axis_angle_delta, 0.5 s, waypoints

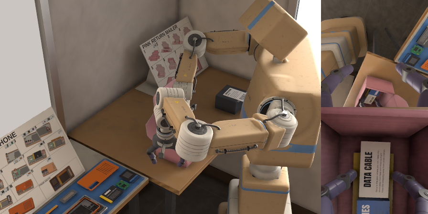R 320 -178 837, -14 -28 -95, -90 44 0, 59, tips 0 -38 146, 0 37 146. L 374 206 1019, -1 -17 -98, 100 -4 0, 72, tips 0 44 146, 0 -44 146. Base. Camera 227 1471 2135, 11 -82 -57, -99 -13 0

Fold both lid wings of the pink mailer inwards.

right position: -1.2 0.7 9.9; gripper: 5.9; thumb: 0.0 0.0 0.0; index: 0.0 0.0 0.0
left position: 0.0 0.0 0.0; gripper: 7.1; thumb: 0.0 0.0 0.0; index: 0.0 0.0 0.0
base: 0.0 0.0 0.0
